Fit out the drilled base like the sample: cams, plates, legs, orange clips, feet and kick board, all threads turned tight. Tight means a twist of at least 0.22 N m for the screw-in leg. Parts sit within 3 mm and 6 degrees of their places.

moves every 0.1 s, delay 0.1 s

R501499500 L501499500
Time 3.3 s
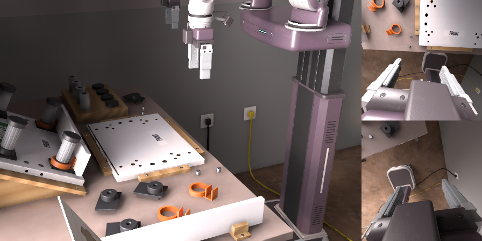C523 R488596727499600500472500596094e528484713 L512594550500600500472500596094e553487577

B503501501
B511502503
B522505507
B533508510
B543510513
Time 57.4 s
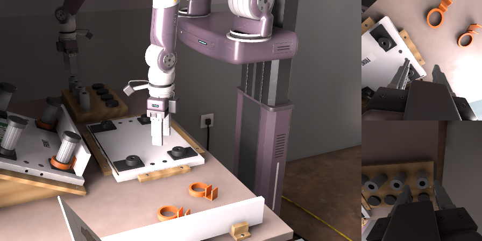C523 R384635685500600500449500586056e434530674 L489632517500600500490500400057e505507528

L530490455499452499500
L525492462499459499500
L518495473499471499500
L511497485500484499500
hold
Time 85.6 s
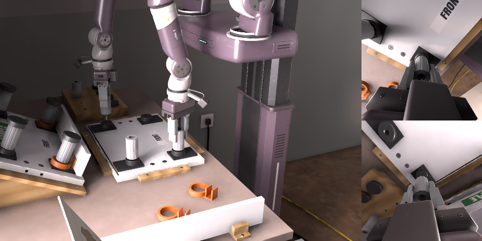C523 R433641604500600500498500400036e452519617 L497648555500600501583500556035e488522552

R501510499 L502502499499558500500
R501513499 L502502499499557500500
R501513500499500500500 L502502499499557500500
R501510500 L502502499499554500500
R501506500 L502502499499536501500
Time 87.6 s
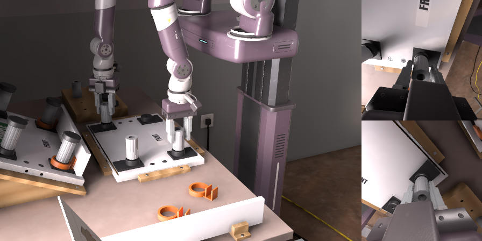C523 R433648604499600499408500539036e449524616 L498649554500600500582500557045e488523552

R503502499500555498500 L500499500500442500500
R503502499500555498500 L501500500500443500500
R503502499500554498500 L501500500500443501500
R503502499500554498500 L501499500500442501500
R503502499500555498500 L501499500500442500500
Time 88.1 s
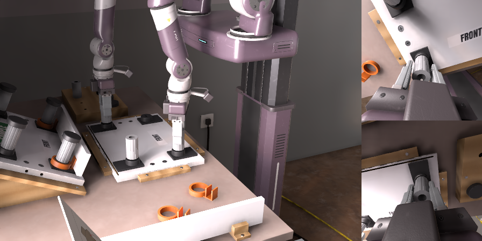C523 R433648604499600500479500598036e449524615 L497649554500600500492500600045e488523552

R503502499499555498500 L501499500500443500500
R503502499499554498500 L500500500500443501500
R503502499500554498500 L501499500500443501500
R503502498500555499500 L501499500501442500500
R503502498500555499500 L501499500501442500500
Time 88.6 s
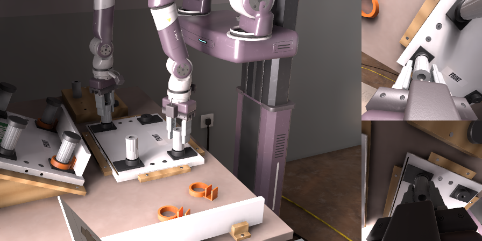C523 R433648604500600499569501572036e448524615 L497649555500600500410500544045e489522552

R502502498500555499500 L501500499500442500500
R502502498500555499500 L501500499500442500500
R502502498500555499500 L501500500500442501500
R502502498500554499500 L501499500500442501500
R502502498500554498500 L501499500500442500500
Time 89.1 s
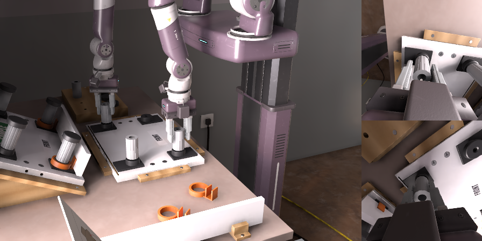C523 R433648604499600499599500483036e448524615 L497649555500600500417500444045e489522552

R502502498500547498510 L501500499500443500500
R502502498500510499509 L500500499500443500500
R501500499500469499500 L501499500500450500460
R501498501499447500500 L501499501500488500460
R501498501499443500500 L502500501500531500460
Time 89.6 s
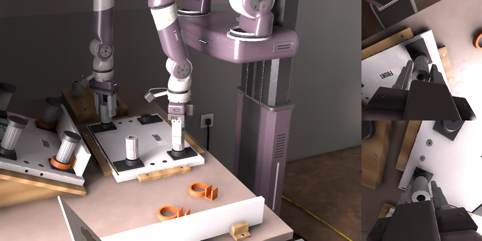C523 R433649604501600500594499467045e448524615 L497649554500600500495500400035e489522552

R501499500499442500500 L501500501500553500490
R501499500499442500500 L501500501500559500490
R501499501499442500500 L501500501500559500490
R500499501499442500500 L501500501500558500500
R501500501499442500500 L501500502500558500500
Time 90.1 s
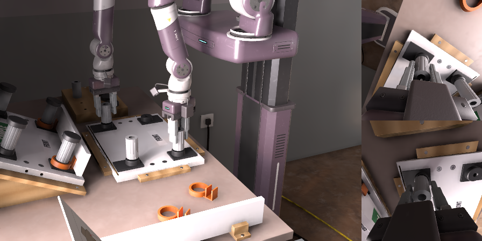C523 R433649604501600499576500565045e448524615 L497649554500600500416500445035e489522552

R501499501499442500500 L502500502500558500500
R501499501499442501500 L502500502500558500500
R500499500499442501500 L502500502500558500500
R501499501500442500500 L502500502500558500500
R501499501500442500500 L502500501500558500500
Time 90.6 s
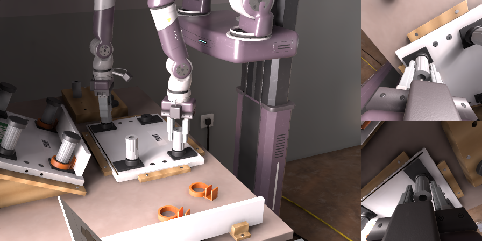C523 R433649604501600499493501600045e449524616 L497649554500600500406500534035e488522552

R501499501499443500500 L502500501500558500500
R501499500499443500500 L502500501500558500500
R501499500499442501500 L503500501500558499500
R502499500499442501500 L503500501500558499500
R501499501499442501500 L503500501500558500500
